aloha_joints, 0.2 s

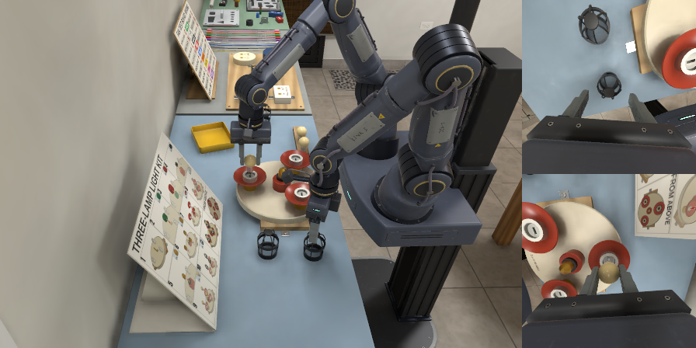R joints -38 45 -16 92 -9 53 -57, 466 -17 142, 0 0 -100, 100 -3 0, 35. L joints -3 15 -4 135 -35 35 7, 303 222 104, 0 0 -100, -38 -92 0, 74. Torso joints 523. Base. Camera 504 967 854, -6 -79 -61, -100 5 2
[-0.061, 0.256, -0.070, 2.363, -0.608, 0.607, 0.119, 0.67, -0.666, 0.779, -0.284, 1.605, -0.152, 0.933, -0.991, 0.32, 0.523, 0.000, 0.000, 0.000]

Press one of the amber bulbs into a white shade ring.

[-0.061, 0.256, -0.070, 2.363, -0.608, 0.607, 0.119, 0.67, -0.665, 0.780, -0.284, 1.606, -0.153, 0.932, -0.995, 0.23, 0.523, 0.000, 0.000, 0.000]
